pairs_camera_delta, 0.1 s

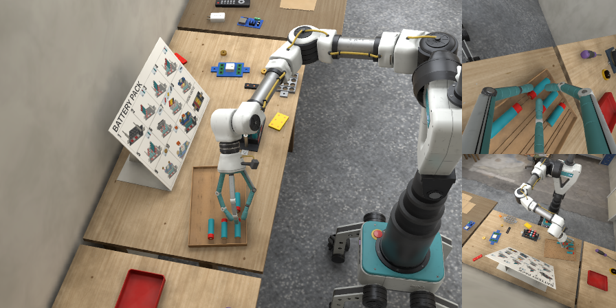R 18 191 1543, 10 97 21, -90 18 -39, 27, tips 0 -20 200, 17 10 200, -17 10 199. Base. Camera 2176, -6 -61 -79

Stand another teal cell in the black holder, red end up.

position x=+1 y=+11 z=+14 rotation rx=+0.0 ry=-0.1 rz=+0.1 grip=-1 thumb thumb_x=+0 thumb_y=+1 thumb_z=+0 index index_x=-2 index_y=-1 index_z=+0 middle middle_x=+1 middle_y=-1 middle_z=+0 | base forward=+0 left=+0 turn_left=+0.0
